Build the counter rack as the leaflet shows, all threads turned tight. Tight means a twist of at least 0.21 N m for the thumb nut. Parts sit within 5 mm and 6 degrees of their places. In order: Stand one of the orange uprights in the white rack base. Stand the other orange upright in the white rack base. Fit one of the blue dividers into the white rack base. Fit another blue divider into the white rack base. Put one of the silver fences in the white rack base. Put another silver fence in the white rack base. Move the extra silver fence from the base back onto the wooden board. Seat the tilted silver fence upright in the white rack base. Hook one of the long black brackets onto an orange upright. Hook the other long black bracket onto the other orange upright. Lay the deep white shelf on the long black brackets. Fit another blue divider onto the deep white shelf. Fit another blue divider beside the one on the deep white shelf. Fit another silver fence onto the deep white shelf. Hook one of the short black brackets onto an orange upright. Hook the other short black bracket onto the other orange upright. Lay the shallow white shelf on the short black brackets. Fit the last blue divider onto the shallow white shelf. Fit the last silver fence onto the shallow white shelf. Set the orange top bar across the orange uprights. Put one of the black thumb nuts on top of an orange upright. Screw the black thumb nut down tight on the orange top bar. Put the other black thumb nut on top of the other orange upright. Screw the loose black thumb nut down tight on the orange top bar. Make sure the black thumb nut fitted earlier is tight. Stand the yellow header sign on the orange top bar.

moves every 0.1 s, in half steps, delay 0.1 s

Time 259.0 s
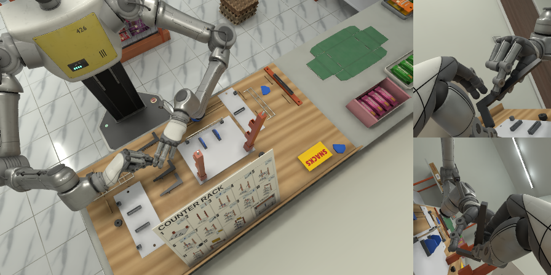C569 R444683298579559517534435568000t517543634i518558635m507549568r489547560e316689293 L453687301463563432500573568058t513486634i526413635m507412636r489456571e510677430

Rt503533484 L515470560521494506500
Rt503533484 L516476572527490507500
Rt503533484 L515482580531488508500
R506496503498502500500t503533484 L513488584533488508500e504366551
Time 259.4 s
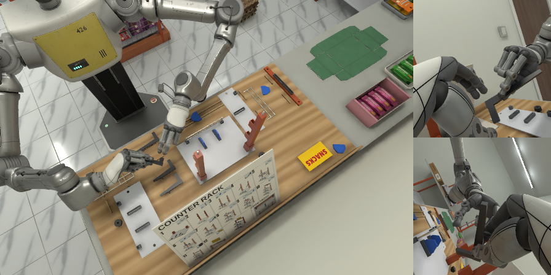C569 R444683298579559517534435568000t517543634i518558635m507549568r489547560e316689293 L457682315464572441493561579058t513486634i526413635m507412636r489456571e516653437

R520490504492506501500t503533484 L512492586535490508500
R533486508483512504500t503533484 L519492585535490508500
R539486510479518508500t503533484e511450475 L529494582535490508500
R543484513475522507500t503533484e513436471 L545496567533490508500
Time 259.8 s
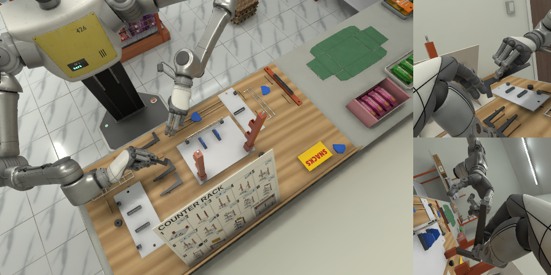C569 R448682298579561510538440570000t517543634i518558635m507549568r489547560e318686292 L460681331463581455484542589058t513486634i526413635m507412636r489456571e516628450

R545482515473524507500t503533484e521438474 L563496549533490508500
R544482519471524507500t503533484 L577496527535490508500
R543484527471522505500t503533484 L584496506535488508500e467392472
R537486530473520503500t503533484 L577494493530490503500e467398450
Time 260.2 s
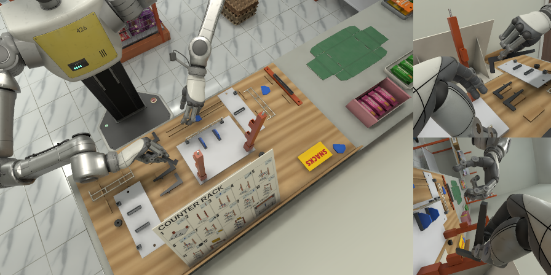C569 R459679301573566483554458573000t517543634i518558635m507549568r489547560e323674287 L475681343459588475473515595058t513486634i526413635m507412636r489456571e510609459

R527490527479516504500t503533484 L561496493524492501500e470418448
R518492522486514502500t503533484e539522512 L549496497518494500500e475438455
R514494522486512502500t503533484 L542498501518494500500e479452455
R517496526484514502500t503533484 L540496503518494500500e490474465
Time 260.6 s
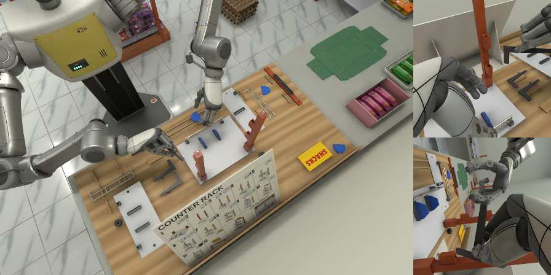C569 R465677305569564466563470571000t517543634i518558635m507549568r489547560e333677289 L488681343457589486467499594058t513486634i526413635m507412636r489456571e503592451

R524498537479518506500t503533484 L543498509522494502500e507512489
R529498546475522507500t503533484 L544502519520496502500e519536508
R535500546471524507500t503533484 L533502524514498502500e518538518
R534506536471522505500t503533484 L522500521e512528515
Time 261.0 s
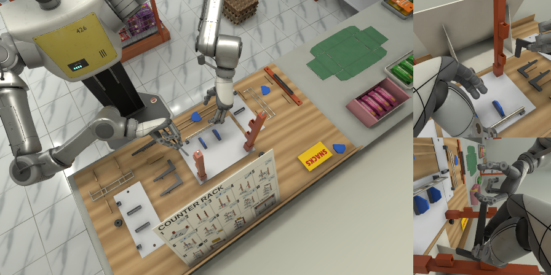C569 R470677312560560447574484566000t517543634i518558635m507549568r489547560e345682293 L497681346455589496464485592058t513486634i526413635m507412636r489456571e504593451

R531514514473522505500t503533484 Le505514507
R523518493477518505500t503533484 L498496500
R518516484483514504500t503533484
R510512485492508503500t503533484
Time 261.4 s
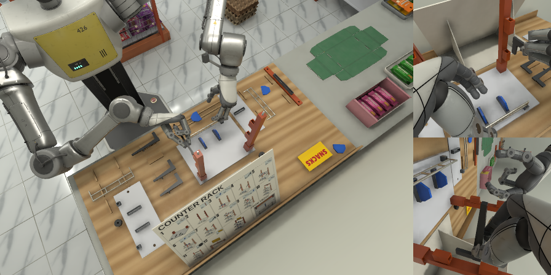C569 R476680313549551429583498556000t517543634i518558635m507549568r489547560e358684299 L500681348455589498464484592058t513486634i526413635m507412636r489456571e505597453

R503506492t503533484
R498500500498500500500t503533484
Rt503533484
Rt503533484
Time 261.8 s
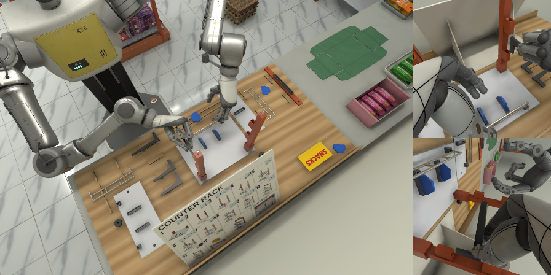C569 R478682311546550427584500554000t517543634i518558635m507549568r489547560e360685300 L500681348455589498464484592058t513486634i526413635m507412636r489456571e505597453

Rt503533484
R498498500t503533484
Rt503533484
Rt503533484
Rt503533484
Rt503533484
Rt503533484
Rt503533484
R501500492t503533484
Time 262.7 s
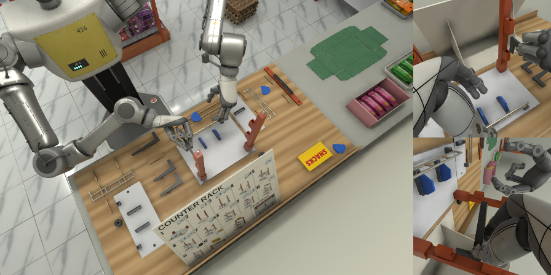C569 R478682311547550427584500554000t517543634i518558635m507549568r489547560e360685300 L500681348455589498464484592058t513486634i526413635m507412636r489456571e505597453

R506502481502498498500t503533484
R509502477504496496500t502533484
R508500479t502533484
R504498486t502533484
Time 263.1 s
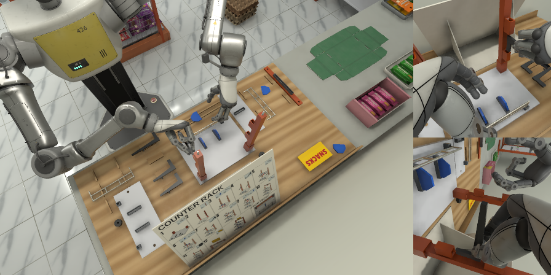C569 R480683307548551429583498555000t517543634i518558635m507549568r489547560e359684300 L500681348455589498464484592058t513486634i526413635m507412636r489456571e505597453

R498496496500498498500t502533484 L496498502
Rt502533484
Rt502533484
R498498500t502533484
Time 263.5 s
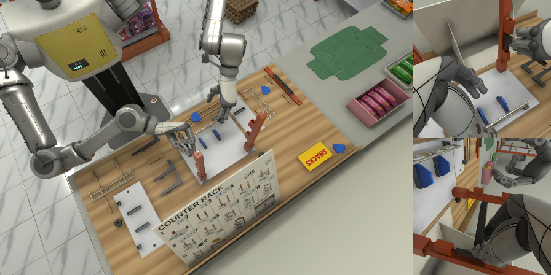C569 R480682306549550429583498556000t517543634i518558635m507549568r489547560e358684299 L499681348455589498464484592058t513486634i526413635m507412636r489456571e505597453

Rt502533484
R498500502t502533484
R498504502t502533484
R498508500500500502500t502533484
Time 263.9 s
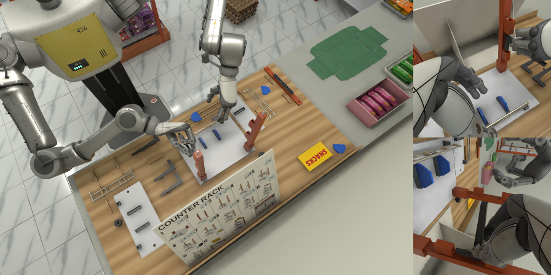C569 R480683306549550429583498556000t517543634i518558635m507549568r489547560e358684299 L499681348455589498464484592058t513486634i526413635m507412636r489456571e505597453

R498508500t502533484
R496506502t502533484
R496508502t502533484
R496508502t502532484i507467482
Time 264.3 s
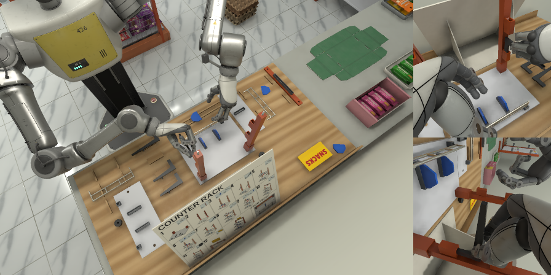C569 R480685306549551429583498556000t517543634i518558635m507549568r489547560e358685300 L499681348455589498464484592058t513486634i526413635m507412636r489456571e505597453

R498508500t502532484
R498508502t502533484
R498496502t502532484
Rt502532484
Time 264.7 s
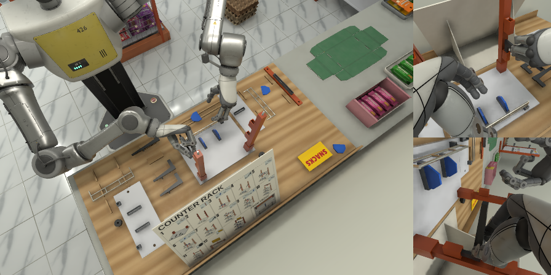C569 R480687306549551429583498556000t517543634i518558635m507549568r489547560e358687300 L499681348455589498464484592058t513486634i526413635m507412636r489456571e505597453

Rt502532484
Rt502532484
Rt502532484
Rt502532484
Rt502532484
R496498500500500498500t502532484
R494500499500500496500t502532484
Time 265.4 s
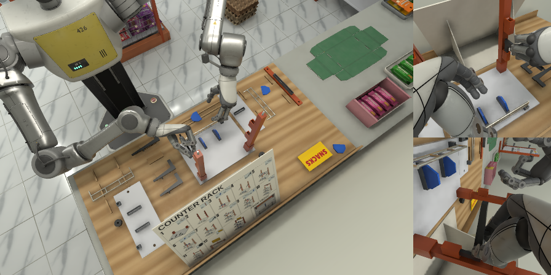C569 R480686306549551429583498556000t517543634i518558635m507549568r489547560e358686300 L499681348455589498464484592058t513486634i526413635m507412636r489456571e505597453

R496504502t502532484
R496506502t502532484
R498508502t502532484
R498510500t502532484
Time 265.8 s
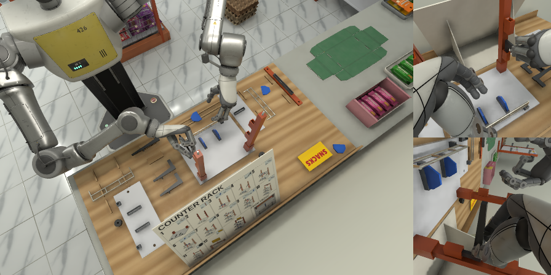C569 R480687306550550429583497556000t517543634i518558636m507549568r489547560e357688301 L499681348455589498464484592058t513486634i526413635m507412636r489456571e505597453

R498510502t502532484
R496508502t502532484
R496508500t502532484i507467481
R498510500t502532484
